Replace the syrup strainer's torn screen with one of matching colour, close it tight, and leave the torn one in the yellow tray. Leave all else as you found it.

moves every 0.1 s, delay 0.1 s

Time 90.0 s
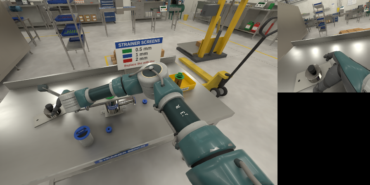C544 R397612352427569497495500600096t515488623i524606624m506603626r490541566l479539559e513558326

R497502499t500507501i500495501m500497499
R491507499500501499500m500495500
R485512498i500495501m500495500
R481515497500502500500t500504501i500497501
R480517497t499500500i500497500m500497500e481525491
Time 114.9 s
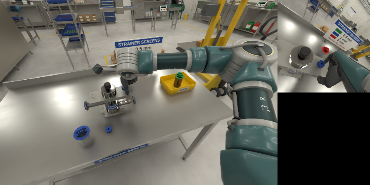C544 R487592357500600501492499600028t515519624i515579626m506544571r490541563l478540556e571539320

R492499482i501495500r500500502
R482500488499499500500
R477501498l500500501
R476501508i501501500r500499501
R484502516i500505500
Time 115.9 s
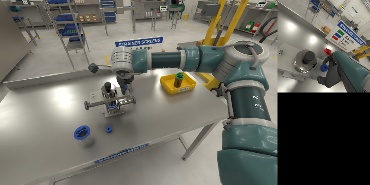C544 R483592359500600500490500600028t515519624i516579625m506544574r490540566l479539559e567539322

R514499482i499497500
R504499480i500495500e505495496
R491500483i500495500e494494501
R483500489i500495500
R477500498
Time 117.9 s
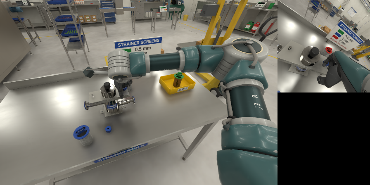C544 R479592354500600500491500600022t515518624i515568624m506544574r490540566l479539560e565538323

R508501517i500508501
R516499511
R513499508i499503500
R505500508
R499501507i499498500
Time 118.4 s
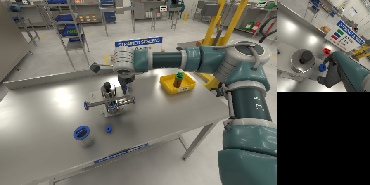C544 R483593361500600500491500600027t515519624i516577625m506544574r490540566l479539560e567539322

R497501505
Ri500498500
hold
hold
hold
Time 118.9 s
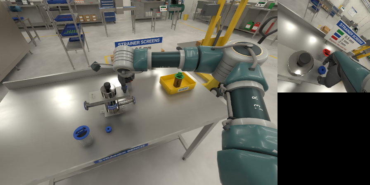C544 R483593363500600500491500600026t515519624i515576625m506544574r490540566l479539560e567540322

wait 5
R500498493
R502498487
R509498484e510497495
R515499485e515498493
R514500482e514498493
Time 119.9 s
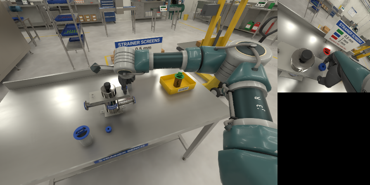C544 R484593359500600500491500600028t515519624i515579626m506544574r490540566l479539560e569539321

R506500479i500493499e507498496
R492499481i500493499e495499502
R482499488
R477500499i501497500
R477501508i501500501
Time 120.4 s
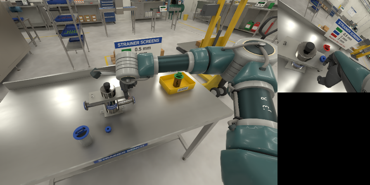C544 R485593351500600500491500600024t515518624i514572624m506544574r490540566l479539560e570538321

R484501516i501504501
R494501520i500508501
R507501517i499509501
R517500511i498509501
R523500501i498507501
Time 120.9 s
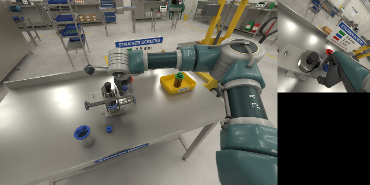C544 R480593358500600499490501600024t515519624i517571625m506544574r490540566l479539560e565539323

R523500491
R515500482
R504499480i500496500
R491500483i500496500
R483500489i500496499
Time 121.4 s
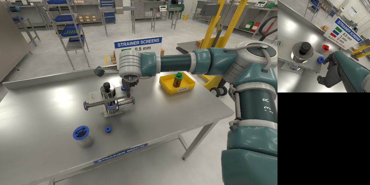C544 R488593354500600500491500600028t515519624i515579626m506544574r490540566l479539560e572539320

R478500498i501496499
R475500507i502499500
R482501516i501504501
R493502520i500508501
R508501518i499508501e505501498
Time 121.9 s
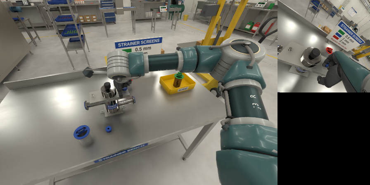C544 R479593354500600500491500600023t515518624i516569625m506544574r490540566l479539560e564539323

R517499509i499505501e515498494
R521498499e519502493
R521499490i499499500e521502492
R514500483i499496499e515502494
R504499480i500495499
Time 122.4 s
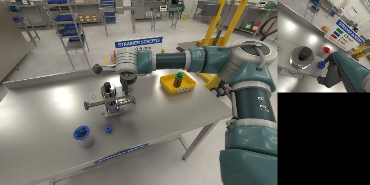C544 R486593357500600500491500600029t515519624i515581626m506544574r490540566l479539560e571539320

R492500483i500495499
R483500489
R477500498i501497500
R475501507i501500501
R482501516i501505502
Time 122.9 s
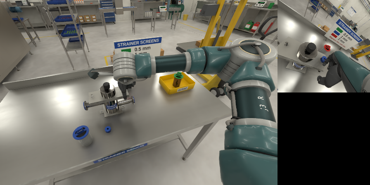C544 R483593352500600500491500600023t515518624i515569624m506544574r490540566l479539560e567538322

R494502520i500508502
R508501517i500509501
R516500512i499507500
R512499509i499504500
R505500508
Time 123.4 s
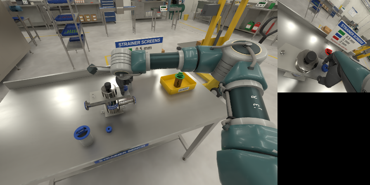C544 R482593359500600499490500600027t515519624i516578626m506544574r490540566l479539560e567539322

R499500507i499498500
R497501505i500497499
hold
Ri500498500
hold
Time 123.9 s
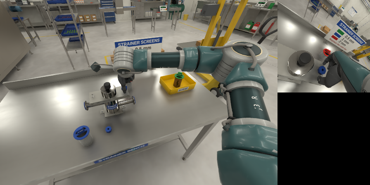C544 R483594363500600500491500600026t515519624i515576625m506544574r490540566l479539560e567540322

hold
hold
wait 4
R500498492
R502498487
R509498485
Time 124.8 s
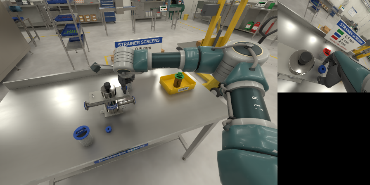C544 R483593361500600500491500600026t515518624i515575626m506544574r490540566l479539560e567540322

R515499485
R514499482
R506499479i500493499
R492499481i501493499e495495501
R482500488
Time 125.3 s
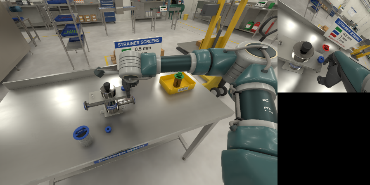C544 R487593353500600500491500600026t515518624i515575625m506544574r490540566l479539560e573540319

R478501499
R477501508
R484501516i500505501
R494501520i499508501
R508501517i499509502
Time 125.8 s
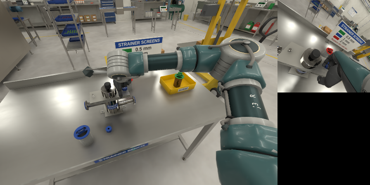C544 R479593355500600500490500600022t515519624i516568624m506544574r490540566l479539560e565538323

R516500512i499508501
R513500509i498506501
R506500508i498501500
R499500507i499498500
R497500505i500497499
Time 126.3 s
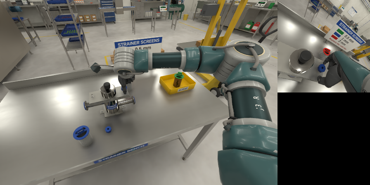C544 R483593361500600500491500600028t515519624i514579626m506544574r490540566l479539560e567539322

Ri501497499
hold
Ri500499500
hold
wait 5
R499500499500492500500
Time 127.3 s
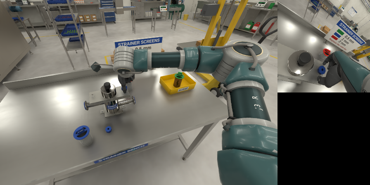C544 R483593363500600500491500600026t515518624i515576625m506544574r490540566l479539560e567540322

R499500499500483500500t501508499i501493499m500500499r500500499l500500499
R500500499500474500500t500502500i500498500m500500501r500501500l499500500
R500500499501470500500t500505500i500495500m501500500l500501500
R500500499501471500500t500514497i501486497m500500498r500501498l500501498
R499499499500475500500t500503500i500497500m500500501r500499500l501500500
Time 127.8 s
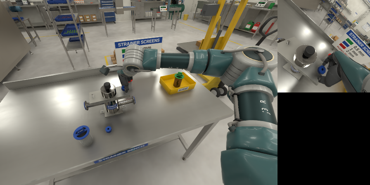C544 R483594363501600500454500589019t515523624i515571625m506544574r490541566l478539559e573542320

R499499499500485500500t500495501i500504501m500500501r500499501
Rt499493501i499507501
Ri499504501
Rt500498500
Rt500505500i500497500
Rt500506500i500493500
